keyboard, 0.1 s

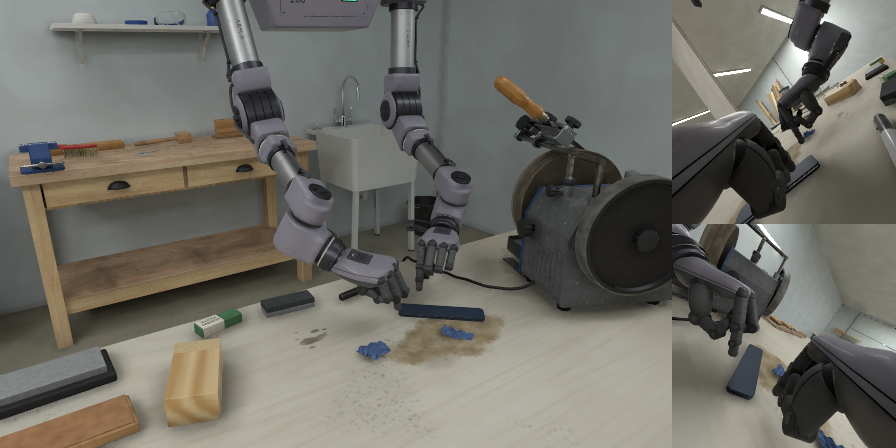R 102 430 806, 42 91 -3, 85 -41 -34, 0, tips 21 44 80, 20 47 125, 5 44 74, -11 40 66, -27 38 60. L 164 427 884, -23 81 -54, 26 59 76, 0, tips 21 -44 80, 20 -48 125, 5 -44 74, -11 -40 67, -27 -38 60. Base. Camera 468, -1 32 95, 100 2 0

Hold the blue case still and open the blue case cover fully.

R> d14 f6 w2 q1 L> d3 f7 s1 q1
